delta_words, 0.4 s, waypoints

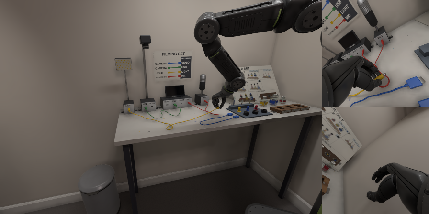R 1002 198 745, 27 69 67, 11 -71 69, 30, tips 12 18 104, 20 61 105, 5 61 105, -8 33 56, -18 33 50. L 341 282 763, 9 99 6, 57 0 -82, 6, tips 13 -31 104, 20 -49 105, 5 -50 104, -9 -35 47, -18 -35 43. Base. Camera 1164, -1 33 94, 100 4 0

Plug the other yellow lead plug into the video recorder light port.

R right 0t500500500i500500500m500500500r500500500l500500500 L left 66 up 16 away 3 tipnear 5 ccw 23 tipright 6 close 6t502481492i498509497m499509496r500500500l500500500 B500500500
